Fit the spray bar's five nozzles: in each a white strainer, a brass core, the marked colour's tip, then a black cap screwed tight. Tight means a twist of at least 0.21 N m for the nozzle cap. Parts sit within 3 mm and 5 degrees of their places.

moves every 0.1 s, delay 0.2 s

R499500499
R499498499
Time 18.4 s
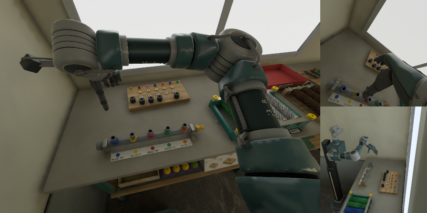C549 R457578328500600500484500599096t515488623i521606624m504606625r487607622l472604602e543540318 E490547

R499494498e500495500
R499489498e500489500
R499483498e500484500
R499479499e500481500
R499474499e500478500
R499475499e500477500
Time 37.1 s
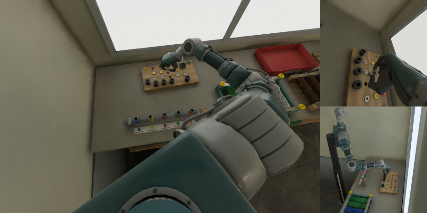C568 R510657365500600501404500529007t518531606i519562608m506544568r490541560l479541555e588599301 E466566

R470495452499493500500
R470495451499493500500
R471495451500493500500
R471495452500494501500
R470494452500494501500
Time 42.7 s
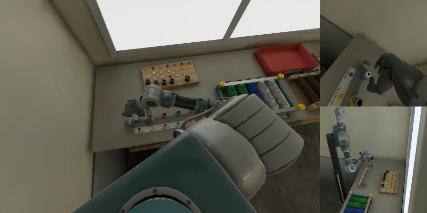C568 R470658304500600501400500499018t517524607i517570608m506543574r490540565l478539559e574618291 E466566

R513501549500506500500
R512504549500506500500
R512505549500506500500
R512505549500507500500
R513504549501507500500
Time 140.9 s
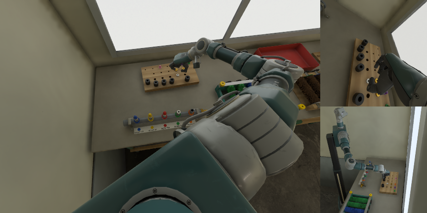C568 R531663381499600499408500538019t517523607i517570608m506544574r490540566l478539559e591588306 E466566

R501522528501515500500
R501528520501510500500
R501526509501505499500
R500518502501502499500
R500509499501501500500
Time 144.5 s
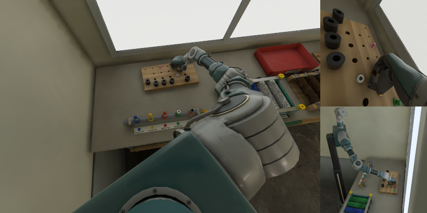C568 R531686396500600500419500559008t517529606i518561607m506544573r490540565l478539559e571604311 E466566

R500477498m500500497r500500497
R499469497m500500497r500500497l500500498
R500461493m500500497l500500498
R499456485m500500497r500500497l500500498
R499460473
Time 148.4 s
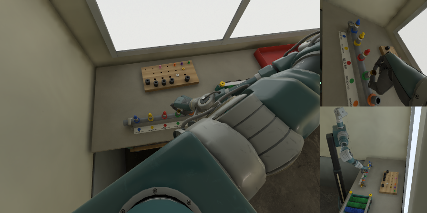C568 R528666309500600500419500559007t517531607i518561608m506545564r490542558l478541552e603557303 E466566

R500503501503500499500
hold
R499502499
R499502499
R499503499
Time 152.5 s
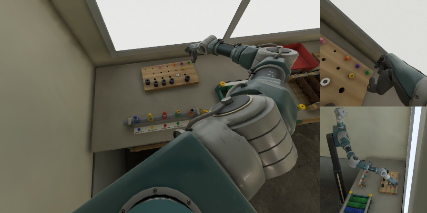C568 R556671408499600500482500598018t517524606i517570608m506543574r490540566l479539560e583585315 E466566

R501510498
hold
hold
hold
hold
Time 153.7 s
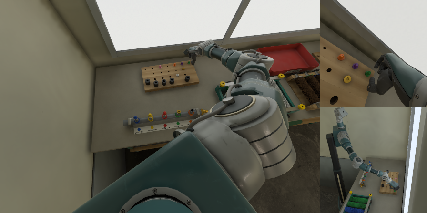C568 R557677411500600500484500599018t517524606i517570608m506543574r490540566l479539560e580589316 E466566

R497508500t500502500i500498500
R496512500t501504499i501496499m500500497r500500498l500500498
R497512499t500499500i500499500m499500500r499500500l501500500
R499511498t500501499i500498499m500500499r500500499l500500499
R500508497t500500501i500500501m500500502r500500501l500500501
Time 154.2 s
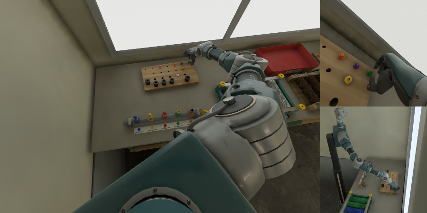C568 R556682412500600500484500599014t517527606i517567607m506543573r490541565l479539559e575593317 E466566

R500504497t500501500i500498500m500500501
Rt500503499i500496499m500500498r500500498l500501498
R499498497t500501500i500501500m500500501r500500501l501500500
Ri500502500
Rt500499501l500500501
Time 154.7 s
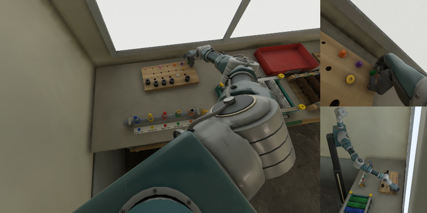C568 R556685412500600500484500599011t517528606i518564607m506543572r490540564l478539558e573595317 E466566

Rt500502500i500497500l500500501
Rt500505500i500495500
hold
Ri501495500
Ri501495500
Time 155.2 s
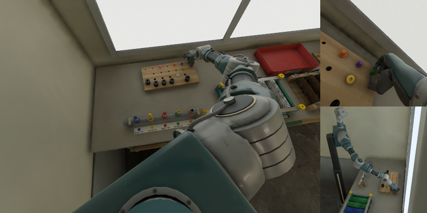C568 R556685412500600500484500599008t517531606i518563608m506543575r490540566l479539560e573595317 E466566

R499497498t500501500
Rt500502500i500495500
Rt500503500i500495500
Rt501500499i500499499m500500499
Rt501502498i501498498m500500497r500500497l500500498
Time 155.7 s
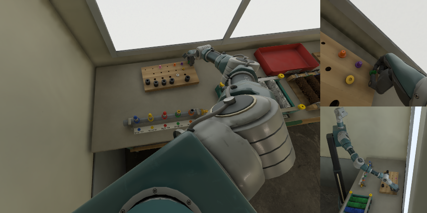C568 R556685412500600500484500599002t517533607i518558608m506543575r490540566l479539560e573595317 E466566

R499497497
R499491497t500504498i500496498m500500497r500500497l501500497
R499482496m500500497r500500497l501501497
R499472496m500500497r500500497
R498464494t500503499i501496499m500500497r500500497l500500498
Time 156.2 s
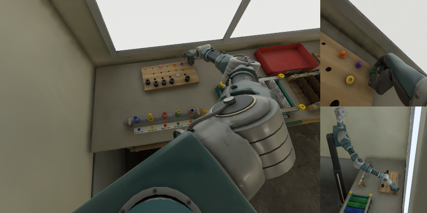C568 R556683412500600500484500599001t518534606i518557607m506543571r490540563l479539557e576592316 E466566

R495459484500497500500m500500497r500500497l500500498
R491461471500493500500
R488472458500490500500m500500497r500501498l500501498
R486484449500487500500
R484492445499486500500
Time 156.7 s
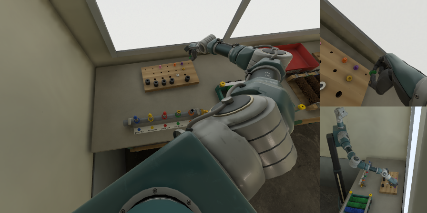C568 R553664401500600501476499597001t518534606i519557608m506543566r491540559l479540553e592577311 E466566

R484494445499486500500i500496498m500501499r499501499l500501499
R484495445499486500500
R485496444499486500500
R485496443499486500500
R485495443499486501500
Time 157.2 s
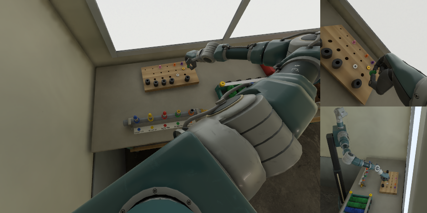C568 R546660377501600501455500589001t518534606i518557608m506544564r490542558l478541552e602559305 E466566

R486495444499486501500
R486495445500487500500
R487496445500487500500
R487495445499486500500
R487495446499486500500
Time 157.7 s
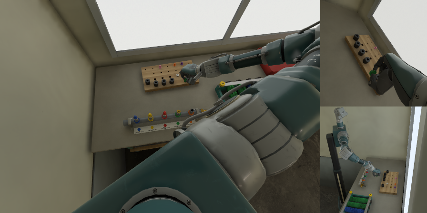C568 R538657348500600501434499575001t518534606i518557608m506544564r490542558l478541552e604547303 E466566

R486495447500487500500
R486496447500487500500
R486498448499487500500
R488507456499489500500
R490516467500491500500
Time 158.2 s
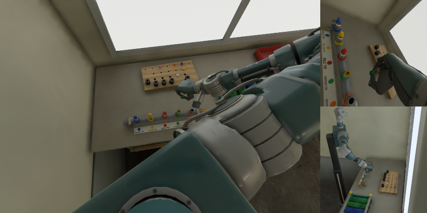C568 R531655320500600501418500557001t518534606i518557608m506544564r490542558l478541552e605544301 E466566

R494520482
R498517494
R499510499
hold
hold
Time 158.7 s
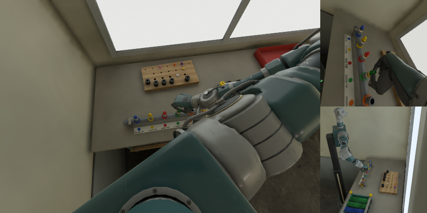C568 R528663309500600500412500548001t518534606i518557608m506544564r490542558l478541552e604552303 E466566

hold
Ri501496497
R499500500
R499500501
R499500501
hold
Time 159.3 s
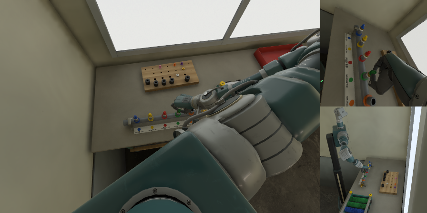C568 R528663309500600500412500548001t518534606i519557607m506544564r490542558l478541552e604552303 E466566

hold
R499500499
hold
R499502500501500502500
R499503500502500505500
R499503500
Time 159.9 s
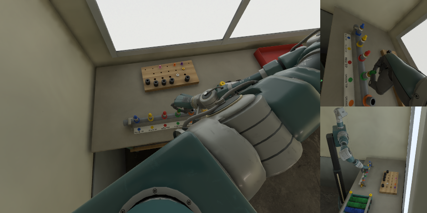C568 R528664310498600501412497548001t518534606i519557607m506544564r490542558l478541552e604553303 E466566

R499502499
R499502499
R499502499t499502499
R499502499
R498502499
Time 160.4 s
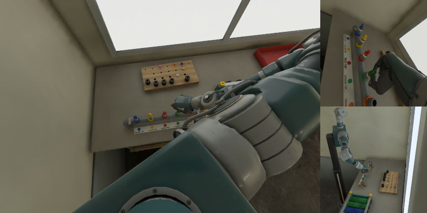C568 R528665310495600502412495548001t517534606i519557607m506544564r490542558l478541552e604554303 E466566

hold
hold
R499500499
hold
hold
hold
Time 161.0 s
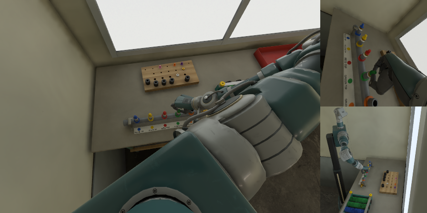C568 R528666310495600502412495548001t517534606i519557607m506544564r490542558l478541552e604555303 E466566

R499500499500501500500t500501500i500499500
Rt500499500i500501500
Rt500498500i500501500
Rt500497500i500502499
Rt500497501i500502500
R499499499t500494501i499507500m500500502r500500501l500499501
R499497499t500490501i499511500m500499505r500498503l500498504
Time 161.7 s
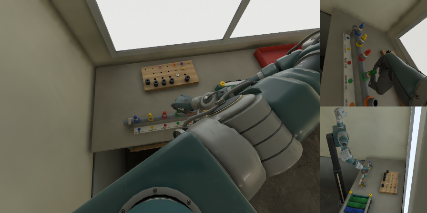C568 R528666310495600502413495549005t517531606i519559607m506544564r490542558l478541552e604555303 E466566

R499492499500499500500t500490501i499509500m500499507r500499506l500499503
R498485501t500496499i499505500m500500506r500499505l500500503
R499480511500503500500t500501499m500500505r500500504l500500503
R500480523500507500500l501500502
R501488537500511499500t500501500r500500502
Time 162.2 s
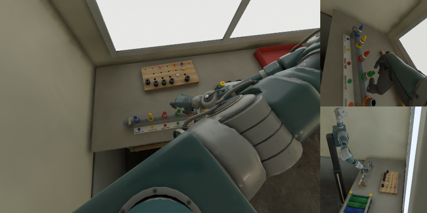C568 R528660311495600502413495550019t517522606i517570607m506544572r490540564l478540556e604550302 E466566

R502497547500514499500r500500502l501500501
R502502551500516499500
R503504551500516499500l500500501
R502504550500516499500l500499501
R502504551500516500500
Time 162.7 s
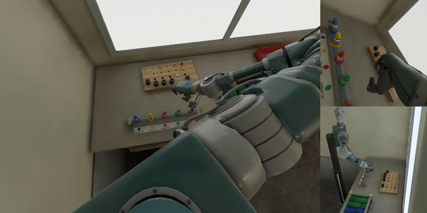C568 R530659335498600502428497570018t517524606i517570607m506543574r490540566l479540558e604551303 E466566

R503504550500516500500
R503504550500516499500
R503504550499516499500
R503505550499516499500
R504510548500515499500
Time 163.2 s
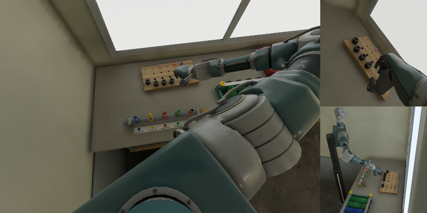C568 R532661360499600501449498586018t517524606i517570607m506543574r490540566l478539559e600562306 E466566

R503517543500514500500e481529513
R502526530500510500500
R501530517501506500500
R501526506501503499500
R501517501
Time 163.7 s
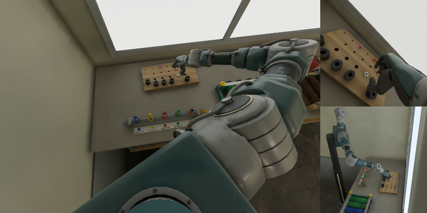C568 R533672382500600499471501596018t517524606i517570607m506543574r490540566l478539559e592577311 E466566

R500508499
hold
hold
hold
hold
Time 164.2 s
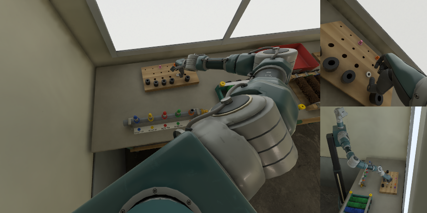C568 R534677383500600500471500596018t517524606i517570607m506543574r490540566l478539559e590581312 E466566

hold
R500499497
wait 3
R499505499
R499511499
R499515499
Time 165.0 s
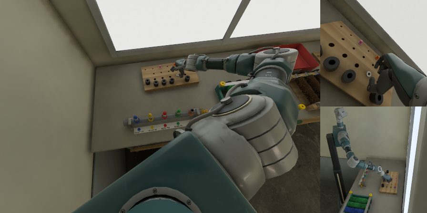C568 R534678383500600500472500596018t517524606i517570607m506543574r490540566l478539559e590581312 E466566

R500515500
R500514499
R500511498
R500506498
hold
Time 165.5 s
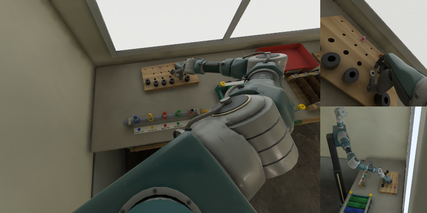C568 R534685383500600500471500596018t517524606i517570607m506543574r490540566l478539559e587586312 E466566

R500500498i500501501
hold
Rt500503500i500498501
Rt501505500i501496500
hold
Ri500495500
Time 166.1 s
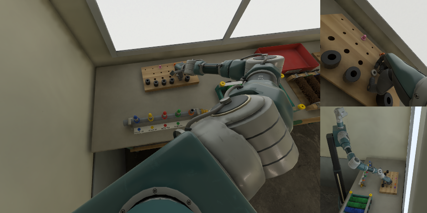C568 R534686384500600500471500596014t517527606i518567607m506543574r490540566l478539559e586587312 E466566

Rt500502500
Ri500496501
Rt500502501i500496501
R500500499t500503500i500496500
Rt500501500i500499500
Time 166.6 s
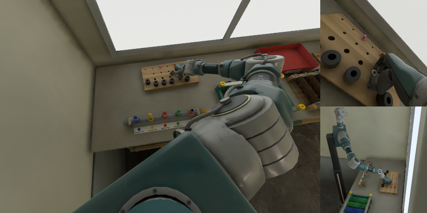C568 R534686384500600500471500596008t517530607i518562608m506543574r490540566l478539559e586587312 E466566

Rt500501499i500498499m500500499r500500499
R500499498t500503498i500497498m500500497r500500497l501500497
R500493498
R499484498t501503499i501496499m500500497r500500497
R499473498m500500497r500500497l501501498
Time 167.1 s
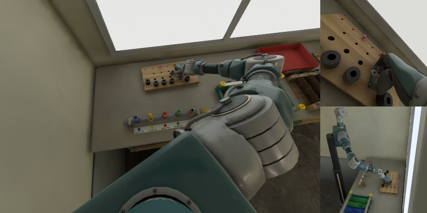C568 R534684383500600500471500596006t517531606i518562607m506543571r490540564l479539557e587586312 E466566

R499467497t500502499m500500497l501501498
R500463497m500500497r500500497l500501498
R500460495
R502458487500498501500m500500497r500501497l500501498
R504459476500496500500
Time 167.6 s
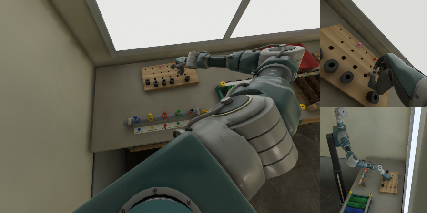C568 R534666382500600500471500596006t518531606i518562608m507543567r490540560l479540554e593575311 E466566

R507469462500494500500
R508482452500493500500
R510491448499492500500m500501499r500501499
R510494447499492500500
R510496447499492500500
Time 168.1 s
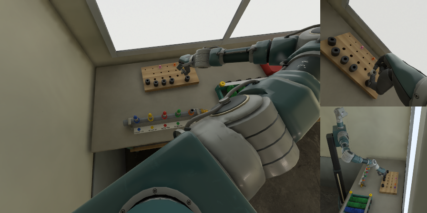C568 R538654364500600501462499592006t518532606i518562608m507544565r490541558l479541553e602555305 E466566

R510496447499492500500
R510495447500491500500
R510495447500491500500
R511495447499492500500
R511496448499492500500
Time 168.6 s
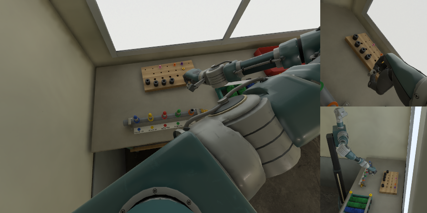C568 R543652336500600501448499585007t518532606i518562608m507544564r490542558l479541553e606539298 E466566

R510500449500492500500
R508507454500493500500
R505517469500495500500
R502525486
R500525496
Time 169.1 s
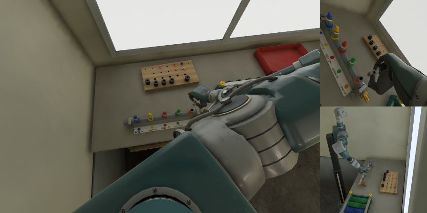C568 R548654313500600501438499578007t518532606i518562608m507544564r490542558l479541553e608536294 E466566

R499518499
R499509500
hold
R498500499t500502499i501495497r499501499
hold
